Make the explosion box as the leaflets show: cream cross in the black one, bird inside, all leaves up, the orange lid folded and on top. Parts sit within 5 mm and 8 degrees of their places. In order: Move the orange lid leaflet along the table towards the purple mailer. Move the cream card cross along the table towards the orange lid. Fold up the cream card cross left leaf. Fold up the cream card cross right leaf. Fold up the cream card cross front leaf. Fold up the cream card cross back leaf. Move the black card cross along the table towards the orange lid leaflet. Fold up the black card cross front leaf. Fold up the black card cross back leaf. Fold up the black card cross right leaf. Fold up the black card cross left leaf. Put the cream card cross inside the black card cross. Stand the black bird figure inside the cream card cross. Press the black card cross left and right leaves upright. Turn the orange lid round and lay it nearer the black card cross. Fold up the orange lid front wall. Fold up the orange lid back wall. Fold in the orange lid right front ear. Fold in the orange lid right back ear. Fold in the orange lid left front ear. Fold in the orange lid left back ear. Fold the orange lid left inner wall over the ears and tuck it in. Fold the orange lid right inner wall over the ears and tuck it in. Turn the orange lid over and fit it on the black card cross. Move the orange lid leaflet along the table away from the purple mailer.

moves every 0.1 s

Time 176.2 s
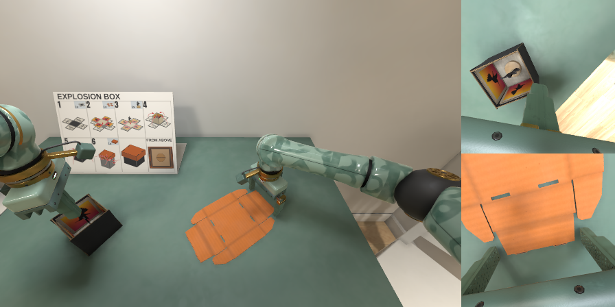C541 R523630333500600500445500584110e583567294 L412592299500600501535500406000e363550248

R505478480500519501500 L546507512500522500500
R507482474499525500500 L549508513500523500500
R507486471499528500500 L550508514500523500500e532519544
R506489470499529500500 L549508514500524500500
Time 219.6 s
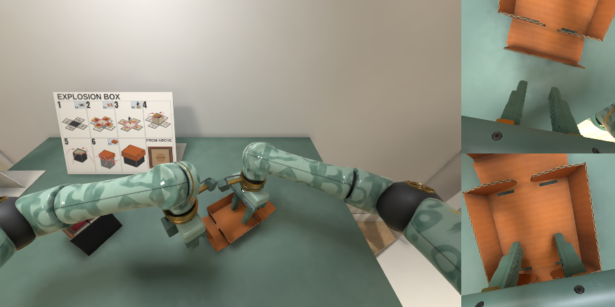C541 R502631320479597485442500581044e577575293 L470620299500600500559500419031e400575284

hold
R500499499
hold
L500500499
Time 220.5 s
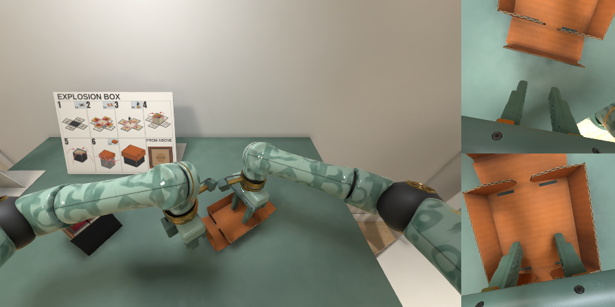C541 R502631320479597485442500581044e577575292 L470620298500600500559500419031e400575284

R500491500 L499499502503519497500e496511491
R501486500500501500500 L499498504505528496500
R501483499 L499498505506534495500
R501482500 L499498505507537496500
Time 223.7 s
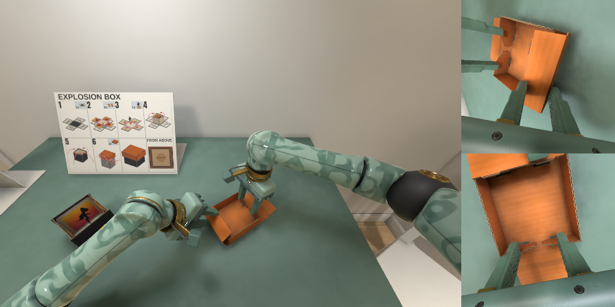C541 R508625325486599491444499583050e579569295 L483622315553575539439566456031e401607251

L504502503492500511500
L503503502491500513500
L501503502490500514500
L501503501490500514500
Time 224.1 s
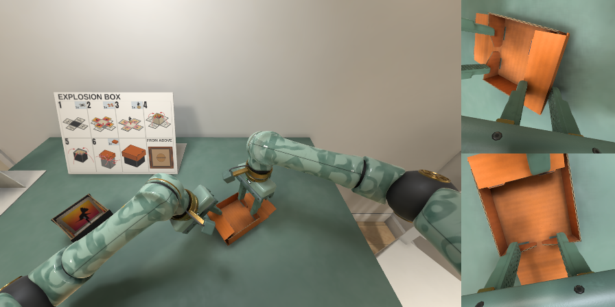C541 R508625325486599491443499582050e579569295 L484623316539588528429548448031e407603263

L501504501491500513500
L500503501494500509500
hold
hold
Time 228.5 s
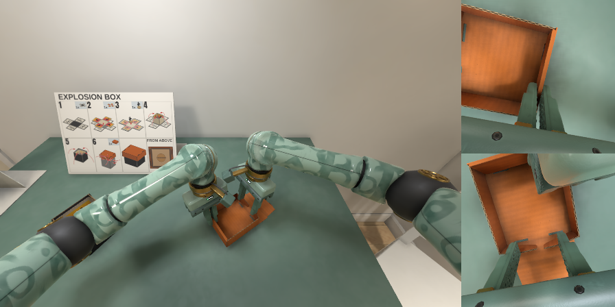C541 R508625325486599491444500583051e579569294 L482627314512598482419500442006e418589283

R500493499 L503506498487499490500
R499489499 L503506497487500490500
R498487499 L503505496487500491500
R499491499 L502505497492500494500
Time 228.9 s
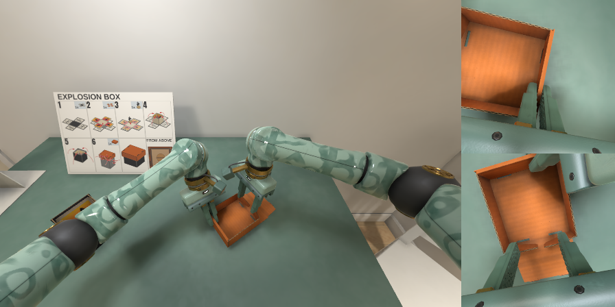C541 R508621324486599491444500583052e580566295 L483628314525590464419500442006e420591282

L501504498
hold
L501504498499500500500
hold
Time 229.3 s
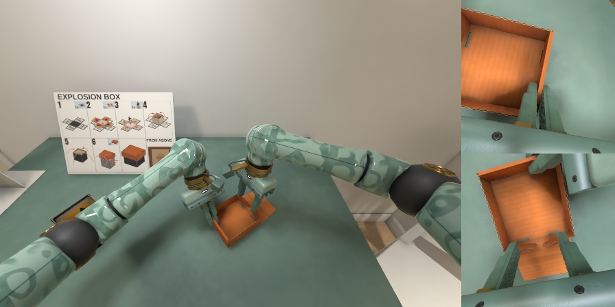C541 R508620324486599491443500582052e580566295 L483628314527588462419500442006e420591282

hold
R495499490504500504460
R490498479508500508460
R485497470512499511460
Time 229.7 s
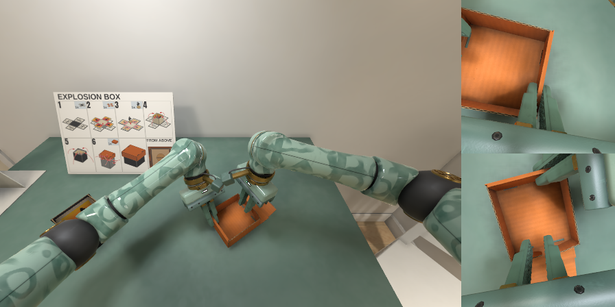C541 R505619318479598498444489582007e583568293 L483628314527588462419500442006e420591282

R479496465513499512483
R471497465509500509500
R468501470505500504500
R471508478
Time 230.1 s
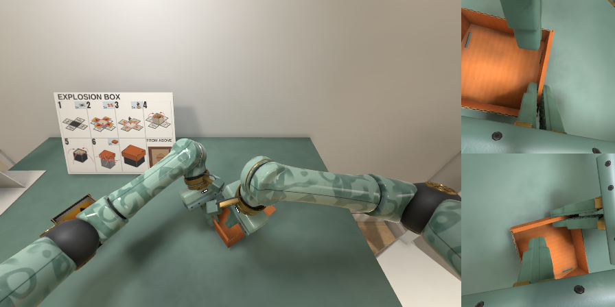C541 R493619305469594510445474579000e583573291 L483628314527588462419500442006e420591282

R480512485
R491512493
R497509498
R500507499
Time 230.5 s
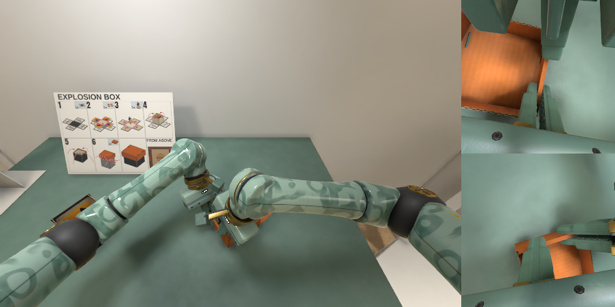C541 R489623302469594510445473579000e578576291 L483628314527588462419500442006e420591282

R500509500
R500510500
R500511500499500500500
R500512500
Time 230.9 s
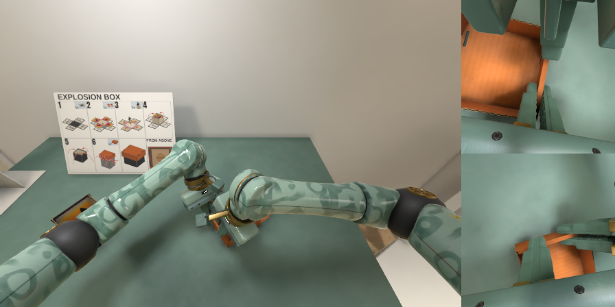C541 R489623302468594510445473579000e579577291 L483629314527588462419500441007e420591282

R500512500
hold
hold
hold
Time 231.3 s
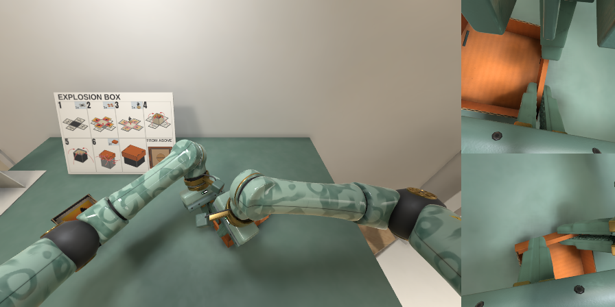C541 R489624302468594510445473579000e579577291 L483629314527588462419500441007e420591282

hold
R500506500 L500501499500500500520
R500501500
R500495499
R502490502500500499500 L500499500
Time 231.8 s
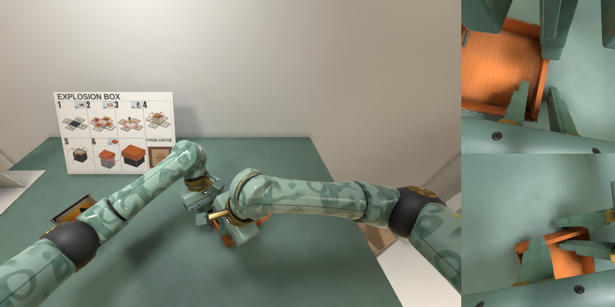C541 R490623302469595509445474580000e579576291 L483629313527588462419500441027e420591281

R509487513498501493500
R518488527495501486500
R524492536494502481500 L501500498505500503500
R528495539494502480500 L502499497509500507500
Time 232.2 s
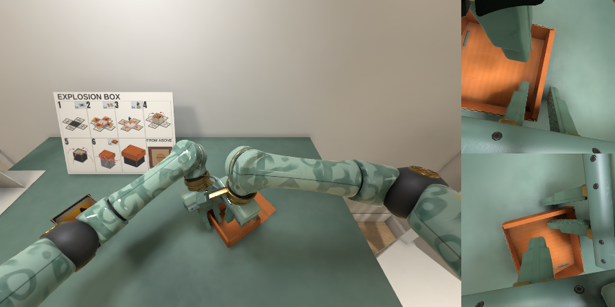C541 R496619312485599504443488582000e575566296 L483629313526590464419500441027e419591281

R534497536496501484500 L503499495513500509500
R538500532498501491500 L503500495515500510500
R541502529500500496500 L504500494516500511500
R541501527502500498500 L504500494515500511500
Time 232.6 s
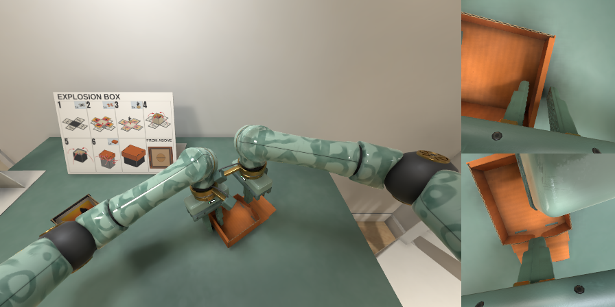C541 R511618326501600500443500582000e577561297 L484629311512598484419500441027e419591281

R535501523 L503500495513500510500
R526501517501500499500 L502500496511500508500
R515501509 L502500498507500505500
R505500503501500499500
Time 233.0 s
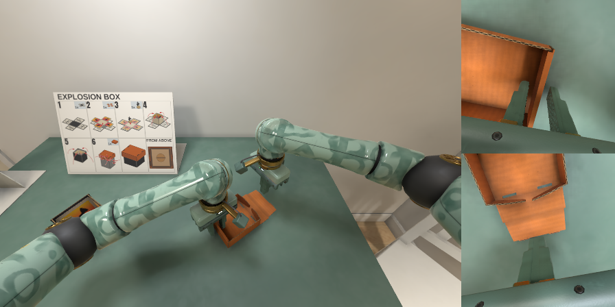C541 R522619334502600502443500582000e583561295 L486629310500600500419500441027e420590283

hold
hold
hold
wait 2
R499499499
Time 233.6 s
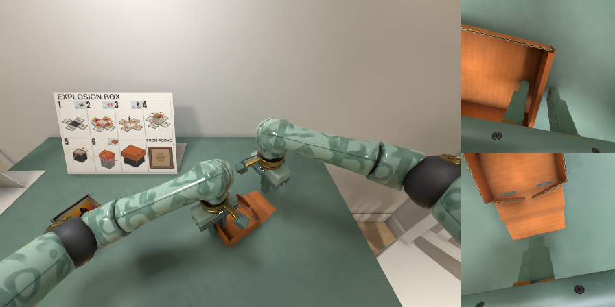C541 R523619334503600503443499582000e583561295 L486629310500600500419500441027e421590283

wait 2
R500500499
hold
L500499499500500500474
hold
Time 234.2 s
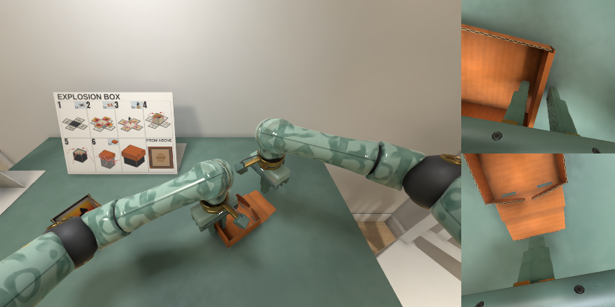C541 R522619334503600503443499582000e583561295 L486629310500600500419500441013e421590283

hold
hold
hold
hold
R511507507500500500530
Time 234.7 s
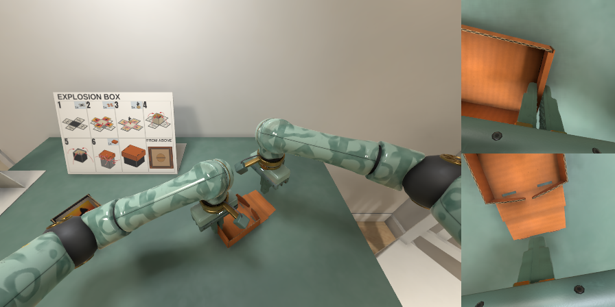C541 R523619334503600503443499582000e583561295 L486629310500600500419500441006e421590283

R521516513
R520526512 L500500500
R511530506
R503524502500500500500
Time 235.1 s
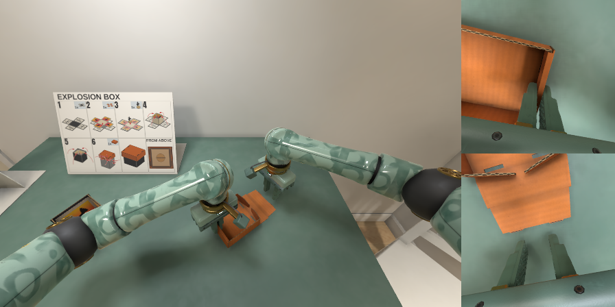C541 R530630338503600502443500582030e585566293 L486629310500600500419500441006e420590283

R501515500500501500500
R501508500502505500500
R501506499504508500500
R497504497
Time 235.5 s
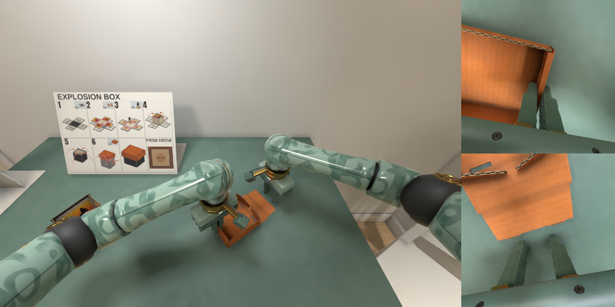C541 R530633338503600505449497586030e585569292 L486629310500600500419500441006e420590283

R493503494501502500500
R490503492
R489503492
R492502494
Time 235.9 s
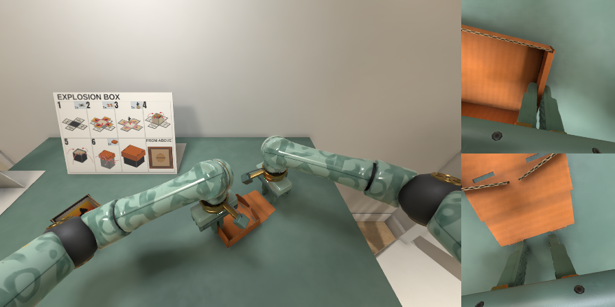C541 R528633337504600506450497586030e584569292 L485629310500600500419500441006e420590283

hold
hold
R495501496494501497500
R495499496489501494500
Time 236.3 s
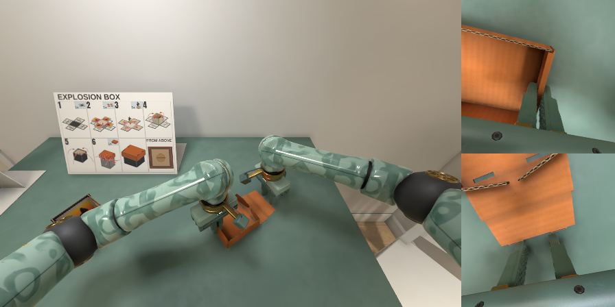C541 R528633337508600501450503587030e582568293 L485629310499600499419499441006e420590283

R494497497490499495500
R494498497493496498500
R494499498496491500500
R494500498497488502500
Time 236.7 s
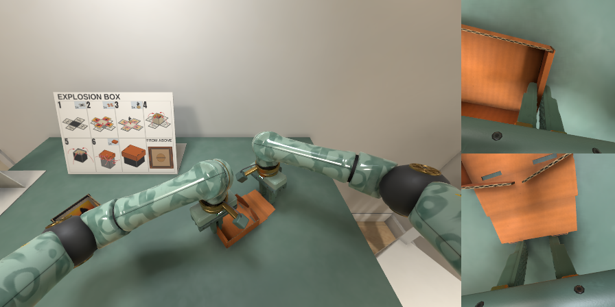C541 R527632337513599494443513581030e576567296 L485629310499600499419499441006e420590283

R496500498497491508500
R497499498496496514500
R497498498497499515500
R497496497500500511500
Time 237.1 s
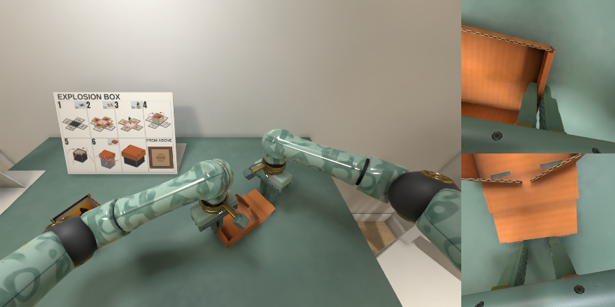C541 R527632337498600491437506578030e580569294 L485629310499600499419499441006e420590283

R495493496504500505500
R494492496507501499500
R492492494509504493500
R491492493509507489500
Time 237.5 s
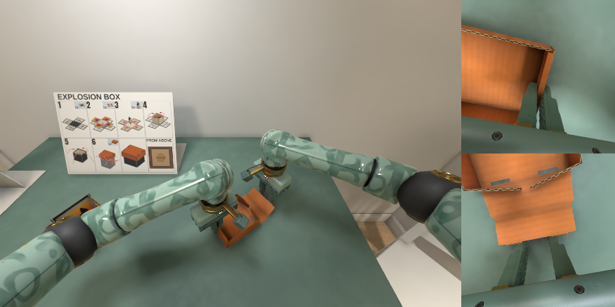C541 R525629336502600502441500581029e583568293 L485629310499600499419499441006e420590283

R488493491508505488500
R486495490506502490500
R483497487
R481499486500500500500e490503502
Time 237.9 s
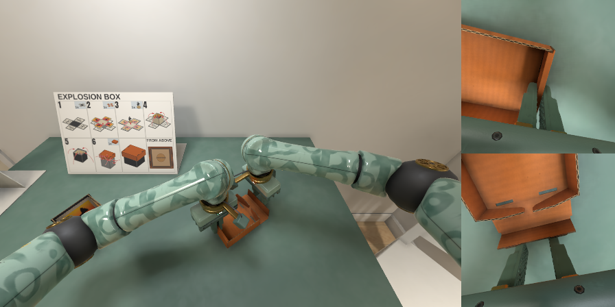C541 R519626331514599509444500583030e578564296 L486629310500600500419500441006e421590283

R484501488497500505500
R487505491494500509500
R490508493492500512500
R494509495491500513500
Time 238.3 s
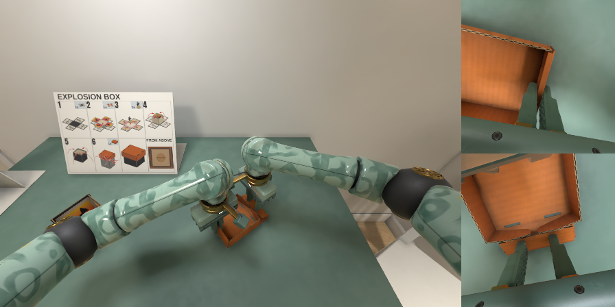C541 R514629328501600500443500582030e577568295 L486629310500600500419500441006e420590283

R505502502492500512500
R516495511493500510500
R526495517496500506500
R528501518
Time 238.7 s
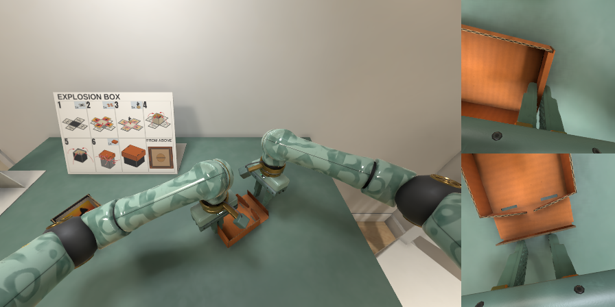C541 R521628333489599492443500582030e583570292 L486629310500600500419500441006e420590283

R518510511502500498500
R506517503503500496500
R494514496503500496500
R489505493
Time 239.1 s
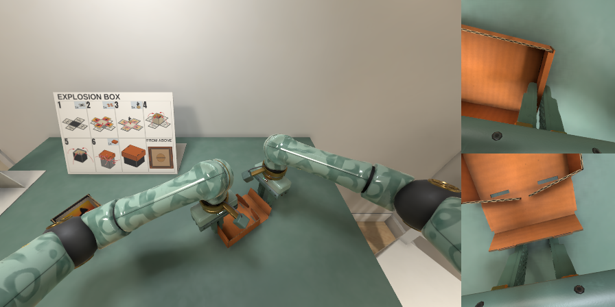C541 R523633334493600495443500583030e583572291 L486629310500600500419500441006e420590283

R488501492
R487501492
R489501492
R491500493499500502500
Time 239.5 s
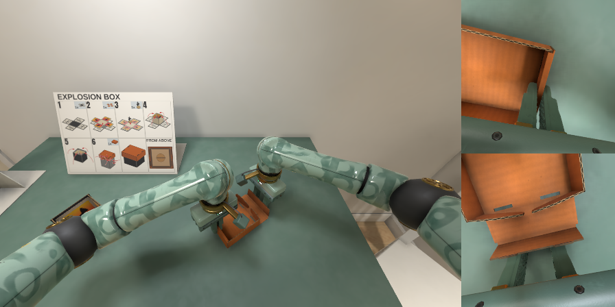C541 R520633332494600496443500582030e582572292 L485629310499600499419499441006e420590283

R493497494498500503500
R492494495497500505500 L502500501501500499500
R491491494496500506500
R488490493496500507500
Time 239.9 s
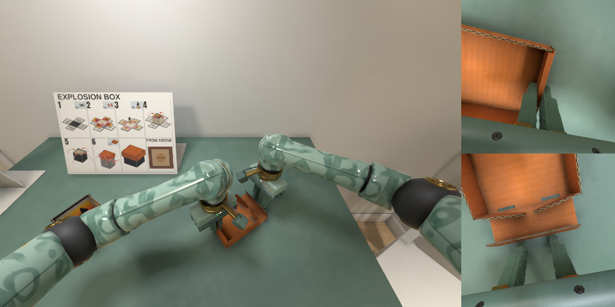C541 R519631331490599493443500582030e582571292 L485629309499600499419499442006e420590283

R486492491496500506500
R484495489
R481499487
R482502487499501502500
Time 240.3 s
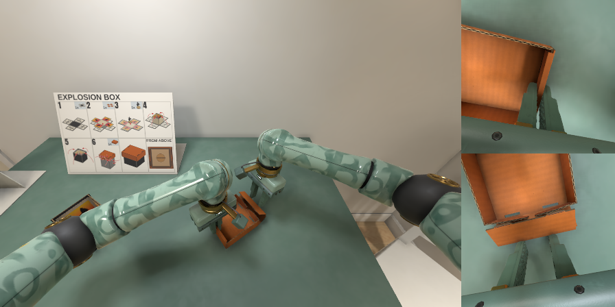C541 R516626330488599492443500582030e582570293 L484629310499600499419499441006e420590283

R497505497501501499500
R515506510503501494500
R524495516505501492500
R524480516507501492500
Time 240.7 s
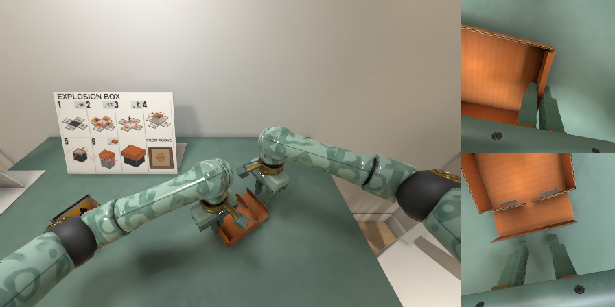C541 R522624333496600497443500582030e583568293 L486629310500600500419500441006e420590283

R514481508505500494500
hold
R500499500
hold
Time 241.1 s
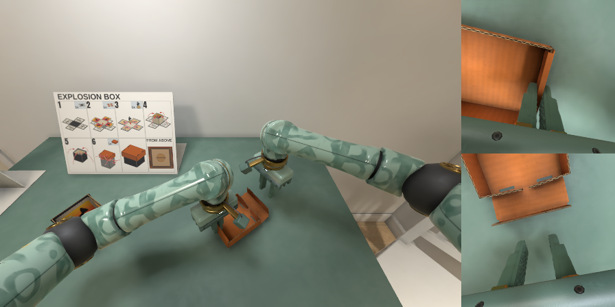C541 R525621335500600500443500582030e584564294 L486629310500600500419500441006e420590283

R500499500500502501500
R500499499499509502500
R501499497498517503500
R501498496496526504500
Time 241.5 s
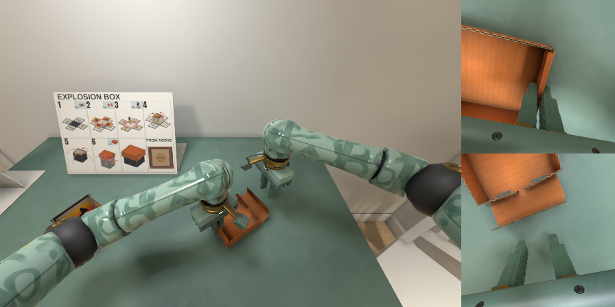C541 R525621334497600498458500591030e585564294 L486629310500600500419500441006e420590283

R501498495495532504500
R502498494494535504500
R501498494493535504500
R501497495492534504500
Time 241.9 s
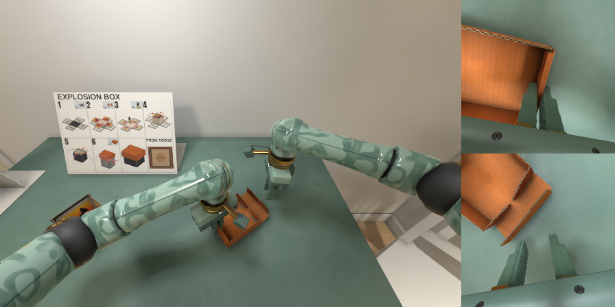C541 R525620332489599493508508599030e588562293 L486629310500600500419500441006e420590283

R501497495491534503500
R501497494490535503500
R501498494490534502500
R501498495490534501500
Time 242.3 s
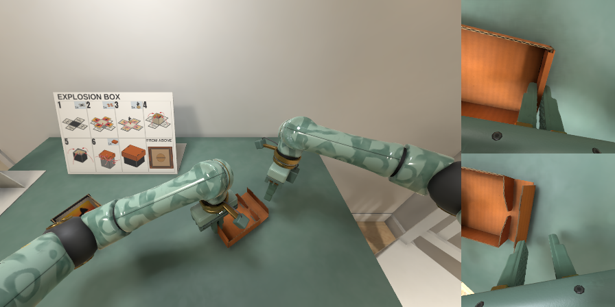C541 R526620330480597486554522581030e592560292 L486629310500600500419500441006e420590283

R500498495488533502500
R500504495484526508500
R499512495481518515500
R497518496480509522500
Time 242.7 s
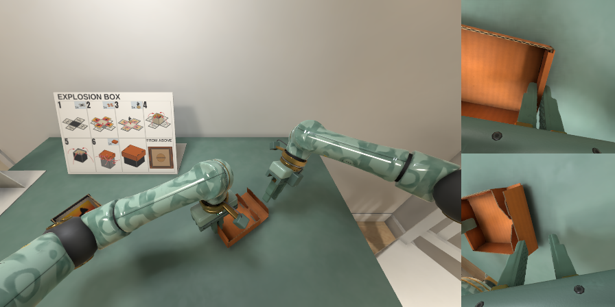C541 R525622328461588473572548550030e594563290 L486629310500600500419500441006e420590283

R496519496481503526500
R491513493488500518500
R486505490496500507500
R483500488
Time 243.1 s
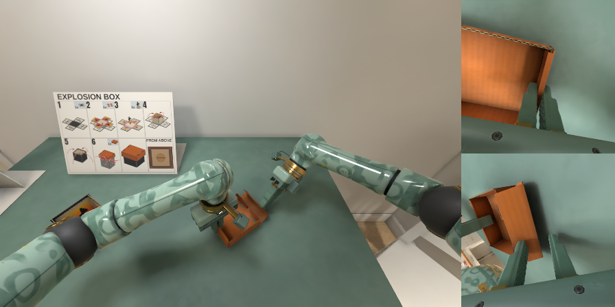C541 R521627325443573461560569541030e592572288 L486629310500600500419500441006e420590283

R485499489
R489497492
R491496494
R491494494
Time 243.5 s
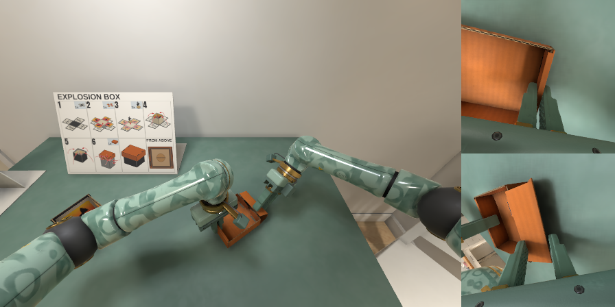C541 R516626322444573461560568541030e592572287 L486629310500600500419500441006e420590283

R491494493
R491495494
R492496494
R492497494501500499500
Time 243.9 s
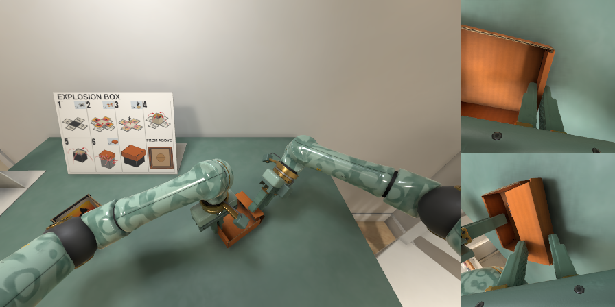C541 R513624319444573462561568541030e592572288 L486629310500600500419500441006e420590283

R492498494503500497500
R494500496505500492500
R496501498508500488500
R497501499509500487500
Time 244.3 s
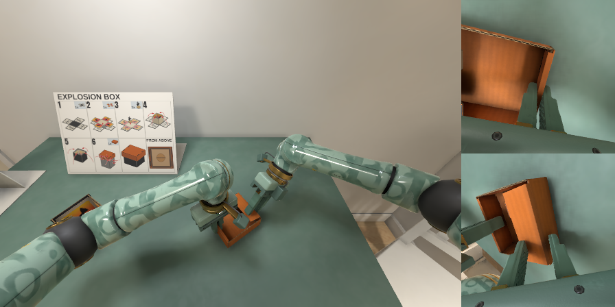C541 R511624318454583469569555547030e591569289 L486629310500600500419500441006e420590283

R498502498509500487500
R499503499509500486500
R499504499509500487500
R499502499506500492500
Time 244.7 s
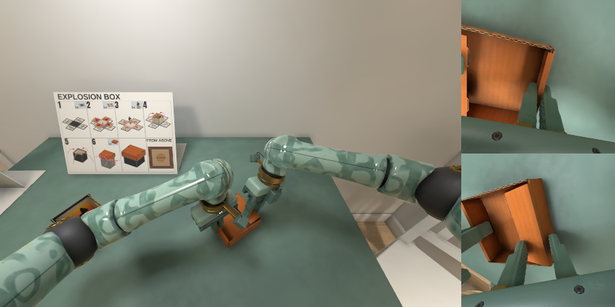C541 R511625318470593479577537553030e589564292 L486629310500600500419500441006e420590283

hold
R500500500
hold
R500500500500500499494
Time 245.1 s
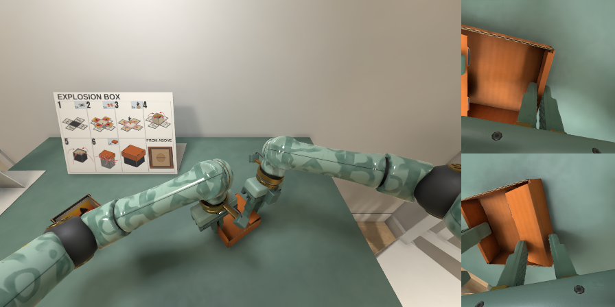C541 R510625318472594481578534553030e588564293 L486629310500600500419500441006e420590283

R501502500503500495500
R500503500507500490500
R500504500509500487497
R500504499510500486500
